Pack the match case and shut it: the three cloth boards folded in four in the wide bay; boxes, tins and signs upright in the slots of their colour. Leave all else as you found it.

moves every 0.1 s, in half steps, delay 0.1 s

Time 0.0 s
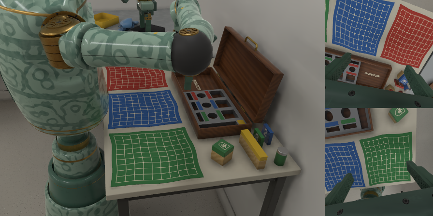C534 R518618462501600500525500403110e514562390 L483610552499600500475500597110e440564610

hold
R498502502500502500500 L498502500500498500500
R493506505500508500496 L498508500500494500496
R489516511500516500500 L496518498500486500500
R482524514500524500497 L496528498500478500497
R478532517500530500500 L494536497500472500500
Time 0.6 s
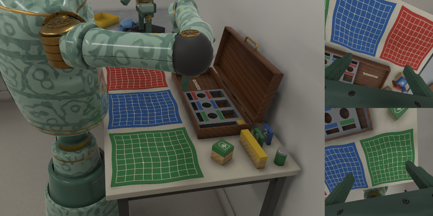C534 R516620463501600500517500401103e515563391 L482613552499600500468500595103e440565610

R475534521500532500497 L492540497500470500497
R475534523500534500500 L492540497500470500500
R475534521500534500497 L494540497500470498497
R475536521500534500500 L494540497500470498500
R473536521500534500497 L492540497500470500497
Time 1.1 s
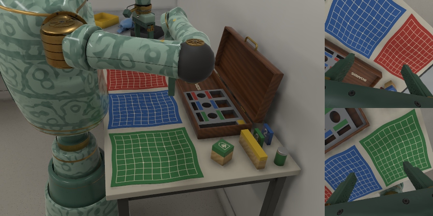C534 R510629469500600499487500401097e517570397 L481624552500600500444500583097e440571611

R473534521500534500500 L492538497500470500500
R475534521500532500500 L494538497500470500500
R475534521502532500500 L495540495500470500500
R475534521502534500495 L495540495500470500495
R475534521500534500500 L492540497500472498500
